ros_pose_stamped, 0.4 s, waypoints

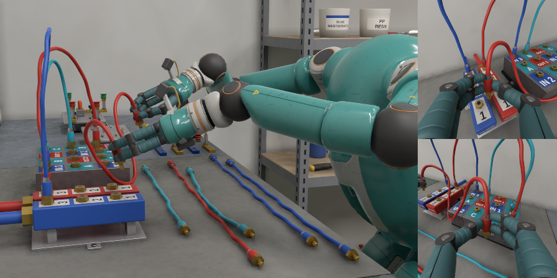R 608 -82 176, 81 41 -42, 49 -86 11, 8, tips 0 -14 144, 12 12 146, -12 11 146. L 657 234 158, 89 -22 -40, -29 -95 -13, 9, tips 0 15 144, 12 -11 146, -12 -10 146. Base. Camera 661 1282 395, -15 -97 -20, -99 16 0
right_pose: {position: {x: 0.6077, y: -0.0818, z: 0.1762}, orientation: {x: -0.806, y: -0.245, z: -0.531, w: 0.093}}
right_gripper: {position: 0.0083}
right_thumb: {thumb_x: 0.0000, thumb_y: -0.0138, thumb_z: 0.1442}
right_index: {index_x: 0.0115, index_y: 0.0118, index_z: 0.1461}
right_middle: {middle_x: -0.0115, middle_y: 0.0113, middle_z: 0.1460}
left_pose: {position: {x: 0.6570, y: 0.2335, z: 0.1582}, orientation: {x: 0.822, y: -0.157, z: 0.547, w: 0.027}}
left_gripper: {position: 0.0088}
left_thumb: {thumb_x: 0.0000, thumb_y: 0.0151, thumb_z: 0.1439}
left_index: {index_x: 0.0115, index_y: -0.0114, index_z: 0.1463}
left_middle: {middle_x: -0.0115, middle_y: -0.0101, middle_z: 0.1456}
base: {forward: 0.0000, left: 0.0000, turn_left: 0.000}

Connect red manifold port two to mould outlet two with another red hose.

right_pose: {position: {x: 0.6739, y: -0.0356, z: 0.1678}, orientation: {x: -0.764, y: -0.218, z: -0.594, w: 0.127}}
right_gripper: {position: 0.0000}
right_thumb: {thumb_x: 0.0000, thumb_y: 0.0102, thumb_z: 0.1312}
right_index: {index_x: 0.0115, index_y: -0.0083, index_z: 0.1361}
right_middle: {middle_x: -0.0115, middle_y: -0.0087, middle_z: 0.1360}
left_pose: {position: {x: 0.7054, y: 0.2127, z: 0.1469}, orientation: {x: 0.760, y: -0.132, z: 0.634, w: 0.053}}
left_gripper: {position: 0.0000}
left_thumb: {thumb_x: 0.0000, thumb_y: -0.0089, thumb_z: 0.1319}
left_index: {index_x: 0.0115, index_y: 0.0086, index_z: 0.1363}
left_middle: {middle_x: -0.0115, middle_y: 0.0089, middle_z: 0.1366}
base: {forward: 0.0001, left: 0.0003, turn_left: 0.000}
